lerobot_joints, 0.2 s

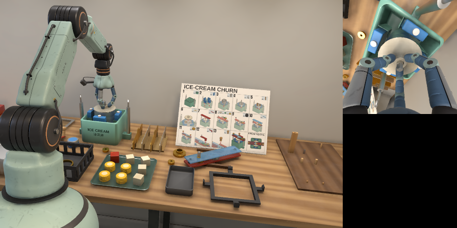R joints 8 36 77 2 58 2, 566 -85 164, 0 0 -100, 98 -19 0, 22, tips 0 -19 146, 16 10 146, -18 9 146. Torso joints 261. Base. Camera -735 -312 679, 92 -6 -39, -5 -100 5
{"j1.pos": 8.4, "j2.pos": 35.9, "j3.pos": 77.5, "j4.pos": 1.7, "j5.pos": 58.3, "j6.pos": 1.6, "grip.pos": 16, "thumb_x.pos": 0.0, "thumb_y.pos": -19.0, "thumb_z.pos": 146.1, "index_x.pos": 16.1, "index_y.pos": 9.5, "index_z.pos": 146.3, "middle_x.pos": -17.5, "middle_y.pos": 9.2, "middle_z.pos": 146.2, "t1.pos": 261.0, "forward.pos": 0.0, "left.pos": 0.0, "turn_left.pos": 0.0}

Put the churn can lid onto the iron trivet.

{"j1.pos": 8.4, "j2.pos": 35.9, "j3.pos": 77.4, "j4.pos": 1.7, "j5.pos": 58.3, "j6.pos": 1.6, "grip.pos": 5, "thumb_x.pos": 0.0, "thumb_y.pos": -12.3, "thumb_z.pos": 143.3, "index_x.pos": 8.4, "index_y.pos": 4.7, "index_z.pos": 142.5, "middle_x.pos": -9.7, "middle_y.pos": 5.5, "middle_z.pos": 142.4, "t1.pos": 261.0, "forward.pos": 0.1, "left.pos": -0.1, "turn_left.pos": 0.0}
